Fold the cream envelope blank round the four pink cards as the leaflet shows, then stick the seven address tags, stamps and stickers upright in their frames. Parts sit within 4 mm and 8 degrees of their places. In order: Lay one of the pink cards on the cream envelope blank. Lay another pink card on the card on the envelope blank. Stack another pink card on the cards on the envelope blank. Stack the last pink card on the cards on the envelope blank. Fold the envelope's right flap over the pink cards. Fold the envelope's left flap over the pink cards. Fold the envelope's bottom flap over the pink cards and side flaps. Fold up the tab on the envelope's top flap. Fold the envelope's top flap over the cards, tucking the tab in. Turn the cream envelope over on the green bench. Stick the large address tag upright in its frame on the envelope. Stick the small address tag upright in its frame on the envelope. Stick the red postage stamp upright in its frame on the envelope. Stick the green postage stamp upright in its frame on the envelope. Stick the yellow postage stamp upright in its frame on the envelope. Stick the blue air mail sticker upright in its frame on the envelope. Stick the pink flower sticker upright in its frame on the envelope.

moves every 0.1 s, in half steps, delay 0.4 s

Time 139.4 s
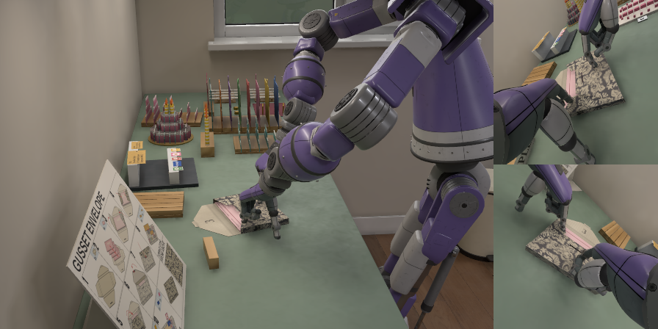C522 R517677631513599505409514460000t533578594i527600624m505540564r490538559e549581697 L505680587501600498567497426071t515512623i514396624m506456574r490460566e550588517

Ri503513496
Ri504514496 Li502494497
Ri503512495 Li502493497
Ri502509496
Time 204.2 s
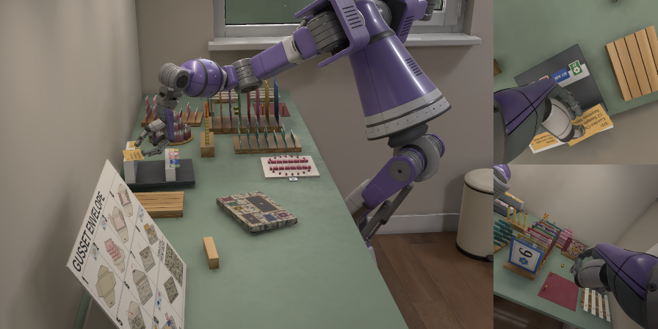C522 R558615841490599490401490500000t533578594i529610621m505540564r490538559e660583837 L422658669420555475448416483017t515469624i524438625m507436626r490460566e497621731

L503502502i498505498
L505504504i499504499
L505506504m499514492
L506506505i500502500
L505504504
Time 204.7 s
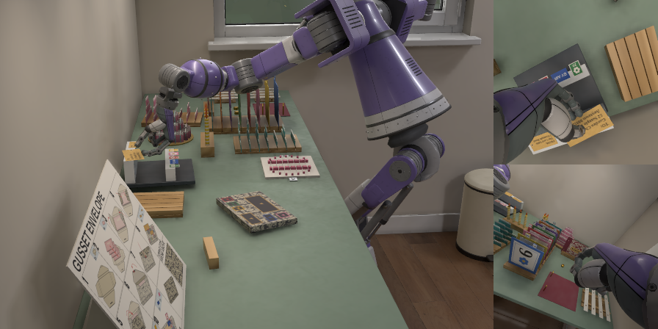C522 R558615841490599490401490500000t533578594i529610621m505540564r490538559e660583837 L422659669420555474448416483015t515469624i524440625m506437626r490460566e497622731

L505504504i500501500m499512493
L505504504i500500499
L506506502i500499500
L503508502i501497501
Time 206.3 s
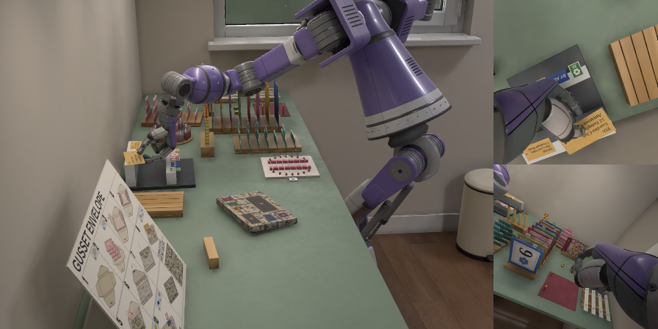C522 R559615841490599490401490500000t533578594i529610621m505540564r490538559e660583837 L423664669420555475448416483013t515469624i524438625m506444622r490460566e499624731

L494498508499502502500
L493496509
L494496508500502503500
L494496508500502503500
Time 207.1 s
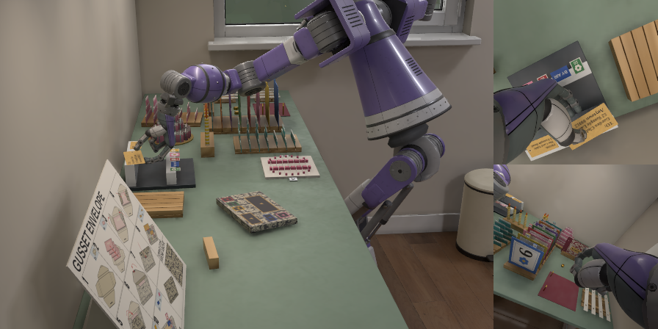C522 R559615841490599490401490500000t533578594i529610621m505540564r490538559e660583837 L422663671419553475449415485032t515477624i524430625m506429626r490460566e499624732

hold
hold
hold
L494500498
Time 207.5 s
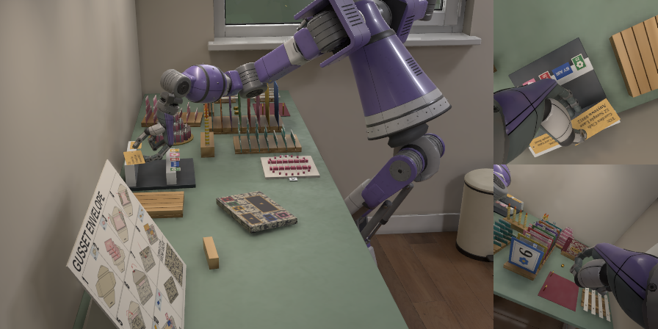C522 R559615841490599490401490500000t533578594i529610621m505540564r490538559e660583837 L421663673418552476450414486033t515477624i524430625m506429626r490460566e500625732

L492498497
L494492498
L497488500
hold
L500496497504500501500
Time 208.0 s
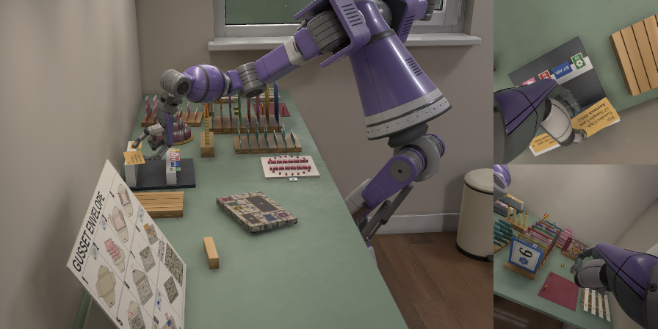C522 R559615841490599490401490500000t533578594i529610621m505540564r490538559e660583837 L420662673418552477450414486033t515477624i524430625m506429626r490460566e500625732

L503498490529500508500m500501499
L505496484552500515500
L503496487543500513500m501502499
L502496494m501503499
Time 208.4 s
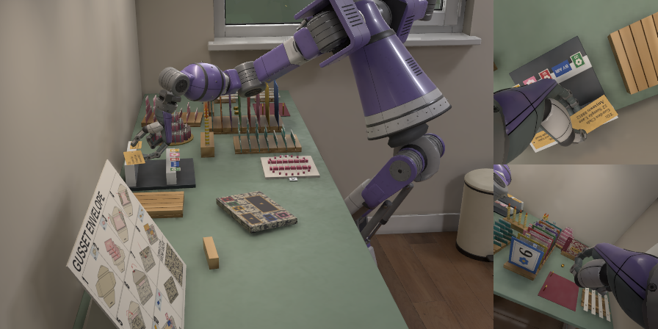C522 R559615841490599490401490500000t533578594i529610621m505540564r490538559e660583837 L419661673418552477450414486033t515477624i524429626m506429626r490460566e499624731

Li499502500m501504499
L501498498498500496500m500505499
L496500502489502481500
L494500505479506466500i500502499m500505498
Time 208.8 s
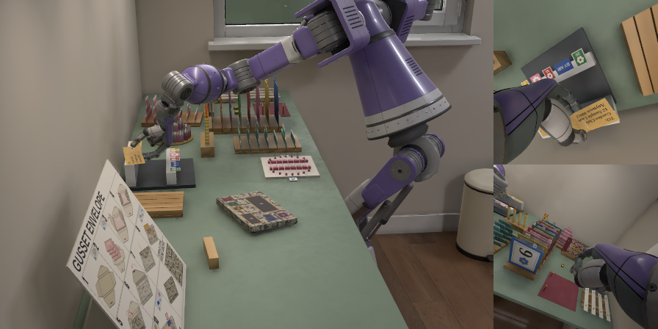C522 R559615841490599490401490500000t533578594i529610621m505540564r490538559e660583837 L420661671414549490457418463035t515477624i524429626m506427626r490460566e494621727

L489502507474506455500i500502499
L488506506477504452500m500503499
L490508503489502456500
L493508499501500463500i500499500
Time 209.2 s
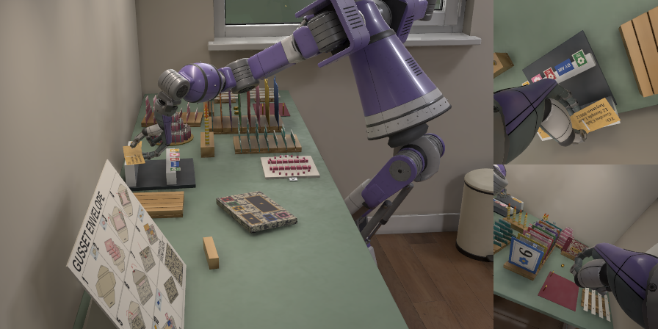C522 R559615841490599490401490500000t533578594i529610621m505540564r490538559e660583837 L419661672418556489449420468033t515477624i523429626m506429625r490460566e494620726

L491510498509500469500m500499501
L493510499510500475500m500497501
L497506500505500484500m500497501
L500502500
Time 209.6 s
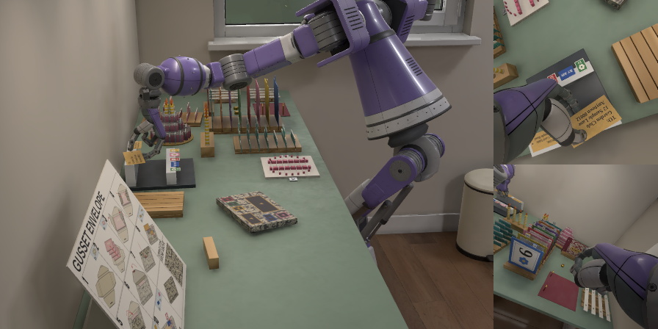C522 R559615841490599490401490500000t533578594i529610621m505540564r490538559e660583837 L418663672440578483425438479030t515477624i523431625m506433624r490460566e488616719

L502500497498502509500
L505500494496502518500
L509500492494500521500
L509498492494500523500
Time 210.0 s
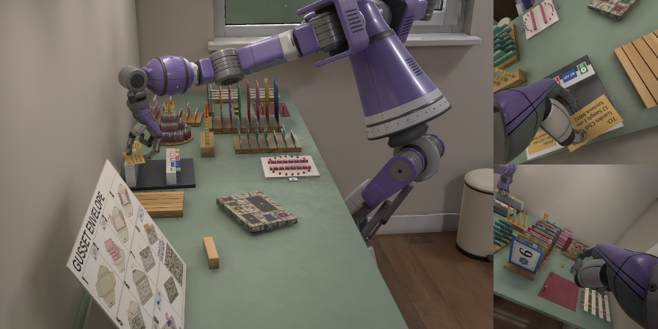C522 R559615841490599490401490500000t533578594i529610621m505540564r490538559e660583837 L418665672453587486416451476032t515477624i523430625m506431625r490460566e483609708

L510500490493500525500
L511498489492500527500
L511498489491500528500
L510498487492500527500
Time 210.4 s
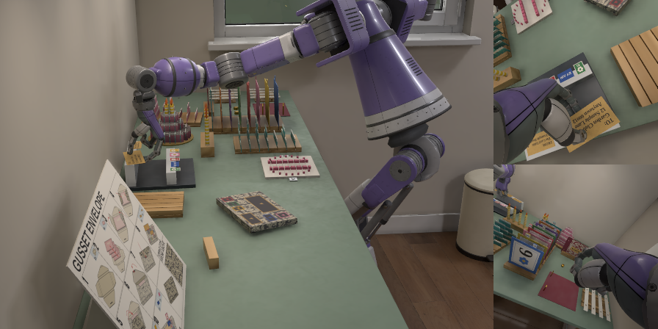C522 R559615841490599490401490500000t533578594i529610621m505540564r490538559e660583837 L418664671443581484422441478032t515477624i523430625m506430625r490460566e485613713

L507498491493500522500
L506498492495500516500
L504498498
hold
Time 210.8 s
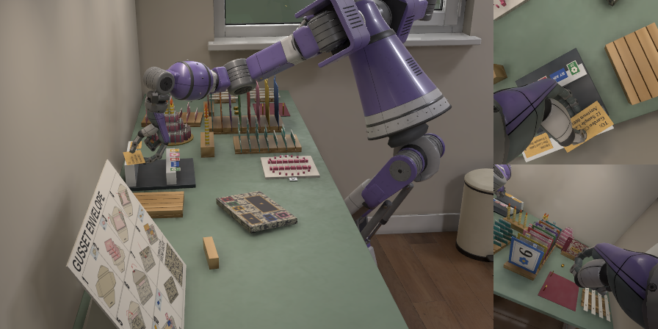C522 R559615841490599490401490500000t533578594i529610621m505540564r490538559e660583837 L420663668428567480436426482032t515477624i523430625m506430625r490460566e492620722

hold
hold
L500498500
L500496500
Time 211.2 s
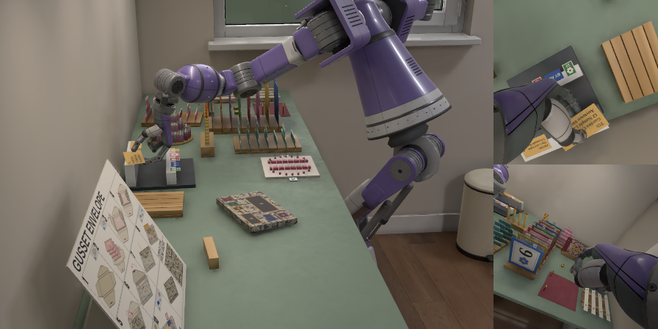C522 R559615841490599490401490500000t533578594i529610621m505540564r490538559e660583837 L421662667422559478443419484032t515477624i523430625m506430625r490460566e496624725

L500492500
L500490500
L498490499
L498490499
L498490499i500501500
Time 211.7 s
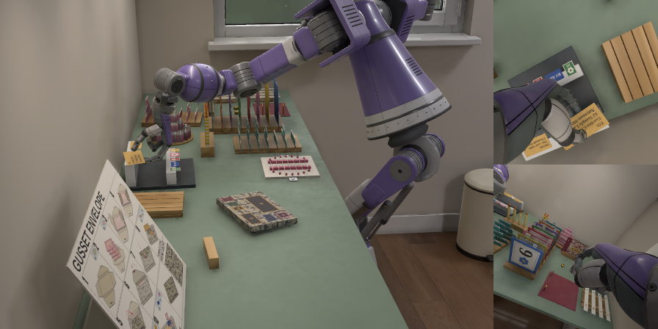C522 R559615841490599490401490500000t533578594i529610621m505540564r490538559e660583837 L421662667422559478443419484032t515477624i523430625m506430625r490460566e495623726

L500490500
L500492500
hold
hold
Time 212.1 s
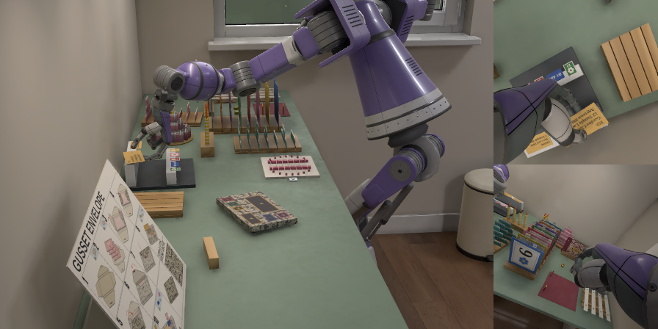C522 R559615841490599490401490500000t533578594i529610621m505540564r490538559e660583837 L421660667422559478443419484033t515477624i524429625m506429625r490460566e495623726

hold
L499502502496500499500
L497504508484500498500
L497504513477500494500
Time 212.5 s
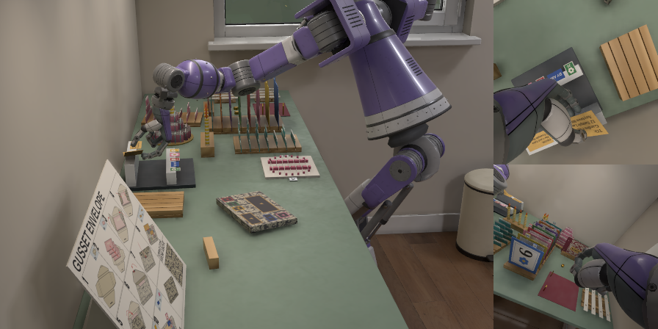C522 R559615841490599490401490500000t533578594i529610621m505540564r490538559e660583837 L421659667422559478443419484033t515477624i524430625m506430625r490460566e494622726

L496504515478500493500
L497506513479500494500
L499506512482500496500
L499506512490500497500
L497506510494500498500
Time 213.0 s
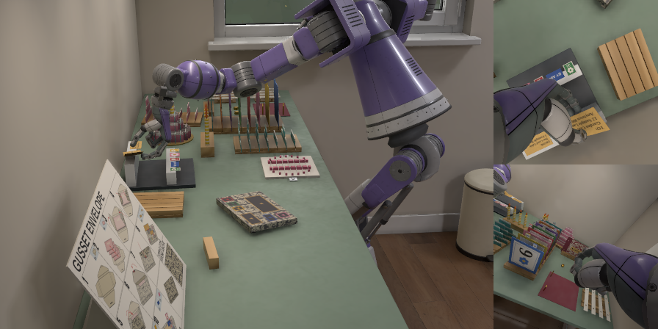C522 R559615841490599490401490500000t533578594i529610621m505540564r490538559e660583837 L420659668424558472441419492033t515477624i524430625m506430625r490460566e497624728

L497508510496500499500
L497506510
L498504509500500500500
L499498504503500500500
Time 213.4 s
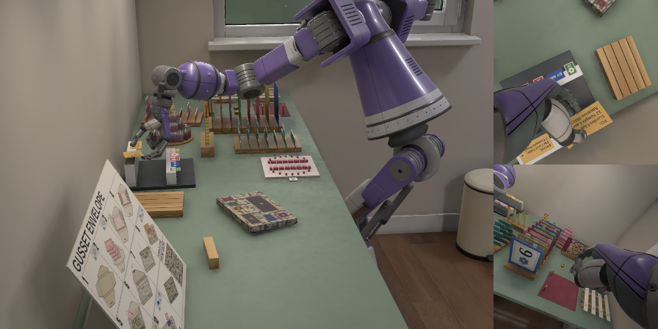C522 R559615841490599490401490500000t533578594i529610621m505540564r490538559e660583837 L420660670426557465439421502033t515477624i524430625m506430625r490460566e499626729

L500494500506500502500
L500492497508498503500
L500492497510500503500
L501492496515500504500
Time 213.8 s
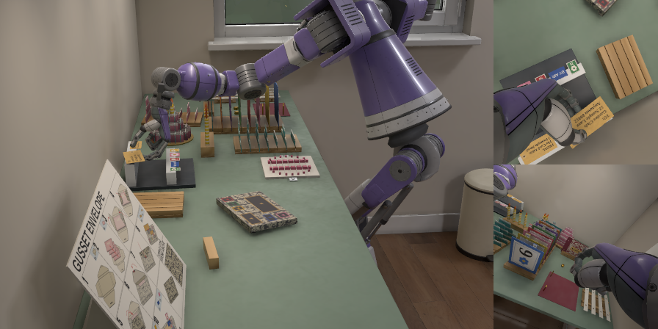C522 R559615841490599490401490500000t533578594i529610621m505540564r490538559e660583837 L419661672426557464438421503033t515477624i524430625m506430625r490460566e500626730

L502490494518500504500
L499490494521500506500
L499492494521500506500
L499494494515500504500
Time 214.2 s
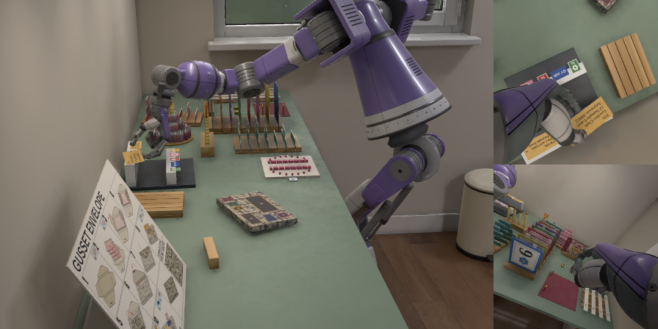C522 R559615841490599490401490500000t533578594i529610621m505540564r490538559e660583837 L419660672425557467440420499033t515477624i524430625m506430625r490460566e499625730

L500496497510500503500
hold
hold
Lt500499500m500502500
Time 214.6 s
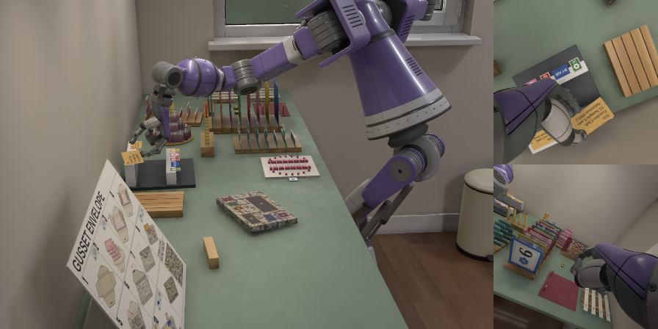C522 R559615841490599490401490500000t533578594i529610621m505540564r490538559e660583837 L419658671423559475443419487033t515477624i524430625m506430625r490460566e496622729

L501504498500498500500t500493500i500506500m500505500
L504508498499496502500t500490500i500510500
L506510499498496503500t500496500m500505500
L506512499499498504500t500496500i500497500m500505500
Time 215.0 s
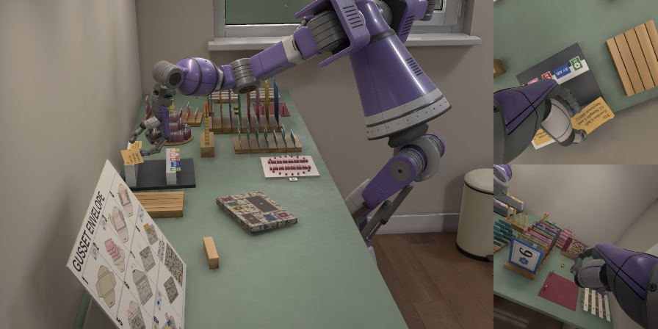C522 R559615841490599490401490500000t533578594i529610621m505540564r490538559e660583837 L419658671422559478444419484033t515477624i524430625m506429625r490460566e495621728

L506512499499498504500t500497500m500505500
L506512499498500506500t500494498i500503499m500503498
L506512499498500506500t499500500i500501500m500501500
L506512499498500506500t500500501i500504500m500501500
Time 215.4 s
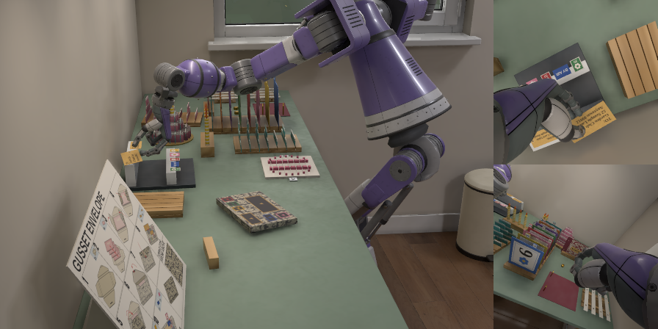C522 R559615841490599490401490500000t533578594i529610621m505540564r490538559e660583837 L420659671422557476445418483018t515470624i524439625m506435625r490460566e496622729

L504512498498500506500t500499500
L505512497498500506500t502481493i499509497m499508496r500500498
L504512495498500506500t500500499i500503500m500501500r500500501e515522497
L501510496498500506500t501492498i499503499m500504499r500500499e515522494
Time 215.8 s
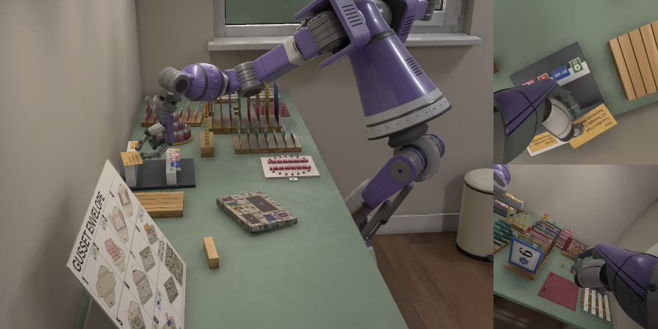C522 R559615841490599490401490500000t533578594i529610621m505540564r490538559e660583837 L421661670420554475448416484013t515465623i524437625m506439624r490460566e498624730

L497506495499500504500t499510504i501497502m501496503r500500501e506512492
L492502497t500507502m500497501
L492498497
L494496498
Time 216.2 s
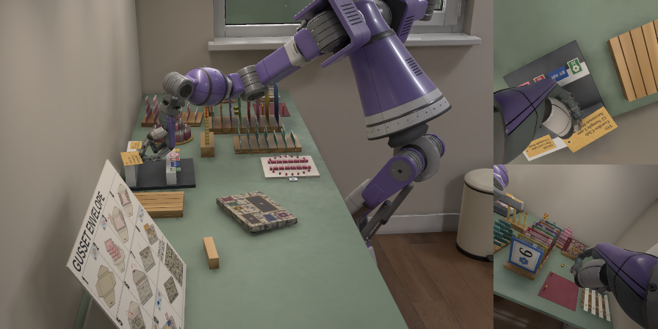C522 R559615841490599490401490500000t533578594i529610621m505540564r490538559e660583837 L422664670417550474452413485002t516459621i523442624m506443624r490460566e501627731

L497492500
L499492502
L500494500
hold
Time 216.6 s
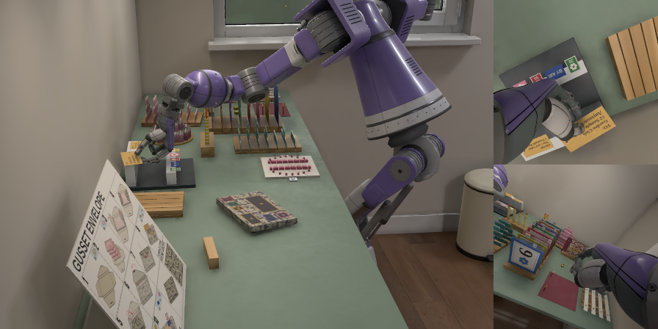C522 R559615841490599490401490500000t533578594i529610621m505540564r490538559e660583837 L421664669417549474454413485012t515466624i524439626m506440625r490460566e502629729

Li499501500m500501500
hold
Lm500502500
L501506498i500502499
L503510500
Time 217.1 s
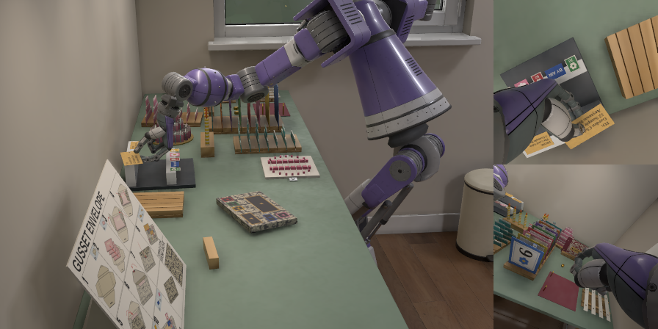C522 R559615841490599490401490500000t533578594i529610621m505540564r490538559e660583837 L420663669417549474454413485014t515467624i524439626m506439625r490460566e501628729

L503512500500502500500
hold
hold
Lm500501500
Lt500496501i500504501m500505500
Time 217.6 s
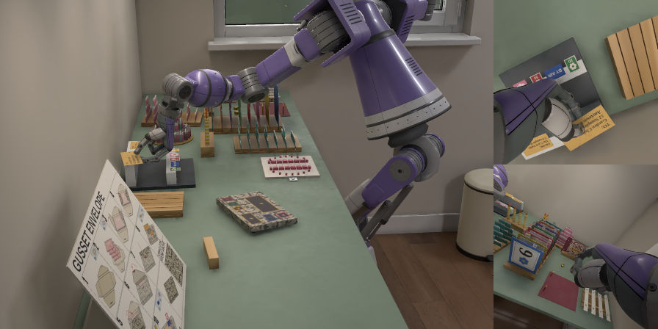C522 R559615841490599490401490500000t533578594i529610621m505540564r490538559e660583837 L421664669417548474454412486012t515467624i523441625m506440625r490460566e501629729

Lm500505500
Lt500496500i500505500m500505500
Lt500494500i500507500m500505500
Lt499494500m500504500
hold
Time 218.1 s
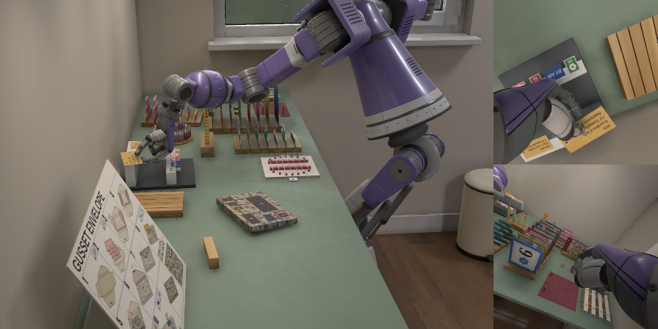C522 R559615841490599490401490500000t533578594i529610621m505540564r490538559e660583837 L421665669416548475454413486008t515465625i524442626m506443626r490460566e502629729

L498498499t500494498i499505498m500503498
L498494499t501487494i498508497m499507496r500500497
L498492499t502480490i497511495m499510494
L497488500t502481491i497511495r500500497
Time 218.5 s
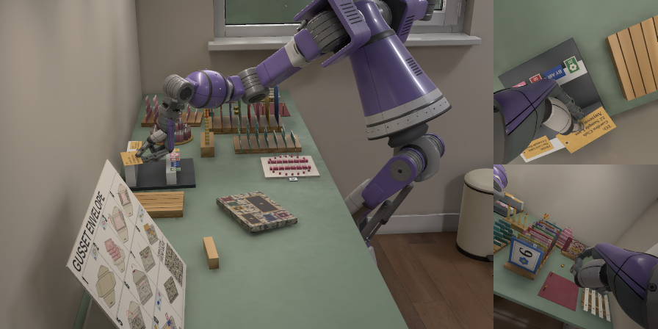C522 R559615841490599490401490500000t533578594i529610621m505540564r490538559e660583837 L421665669416549475454413486000t515461625i524447626m506447626r490460566e502629729

L497486500t502483493i496511495r500500497
L500500500t502485494i496512495m499511494
Li496512495r500500497
L504502501i497512495r500499497
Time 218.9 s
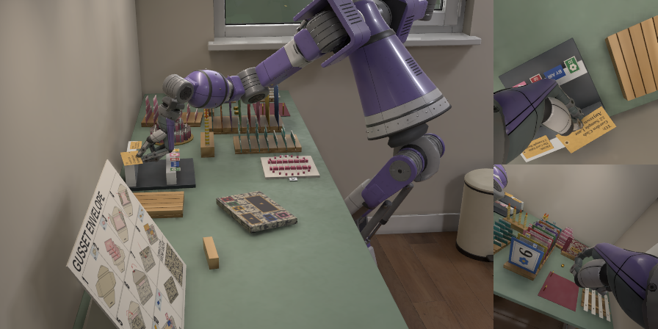C522 R559615841490599490401490500000t533578594i529610621m505540564r490538559e660583837 L421665669417549475453413486000t515458623i525448626m506447626r490460563e502629729

hold
Li498511495r500499497
hold
L502498501t502492497i499506498m500505497r500500499
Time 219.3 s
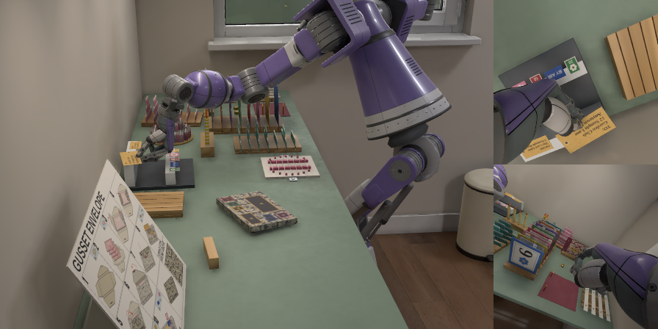C522 R559615841490599490401490500000t533578594i529610621m505540564r490538559e660583837 L421665669416548475454412486000t515458623i523448626m505447626r490460560e501629729

Lt499500500i499500500m500499500r500500502
Lt500501500i499499501
Lt500501500i500498501m500499500
Lt500502500i499498500m500499499
Lt500503500i499498500m500498499
Lt500509500i500488500m500492499r500501502
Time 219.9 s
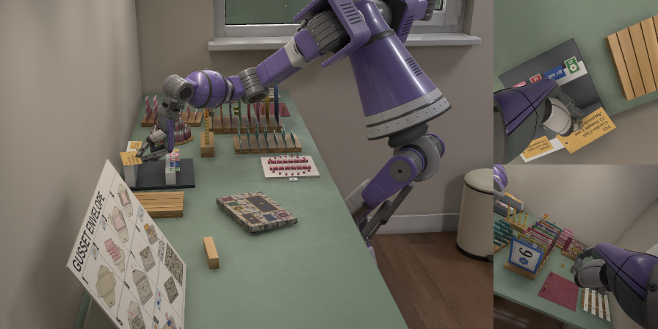C522 R559615841490599490401490500000t533578594i529610621m505540564r490538559e660583837 L421665669416548475454413486000t515459624i523448626m505447626r490459557e502629729

Lt501507500i501486498m501493500r500501505
Li502486496r500501505
Li502486497r500500504
Lt500501501i502495501m501500500r500500503
